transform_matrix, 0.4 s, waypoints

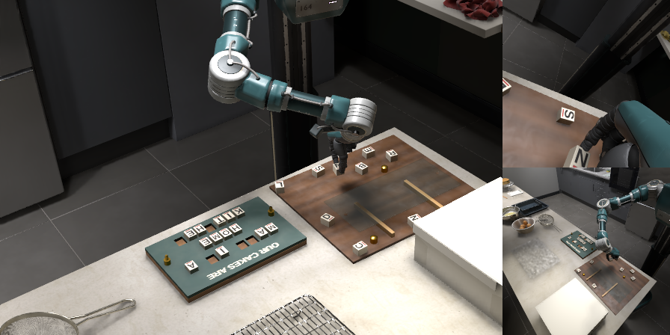R 412 -54 88, 1 0 -100, -100 4 -1, 12, tips 15 27 124, 16 65 126, 6 44 66, -10 41 59, -21 40 53. Base. Camera 1990 -694 1268, -80 21 -57, 30 95 -7
matrix: -0.042 -0.999 0.010 0.412 -0.999 0.042 -0.001 -0.054 0.000 -0.010 -1.000 0.088; gripper: 0.012; thumb: 0.015 0.027 0.124; index: 0.016 0.065 0.126; middle: 0.006 0.044 0.066; ring: -0.010 0.041 0.059; little: -0.021 0.040 0.053
base: 0.000 0.000 0.000

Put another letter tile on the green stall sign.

matrix: -0.479 -0.878 0.001 0.422 -0.878 0.479 -0.001 -0.125 0.000 -0.001 -1.000 0.095; gripper: 0.000; thumb: 0.016 0.040 0.121; index: 0.017 0.053 0.122; middle: 0.006 0.045 0.063; ring: -0.011 0.042 0.056; little: -0.021 0.041 0.051
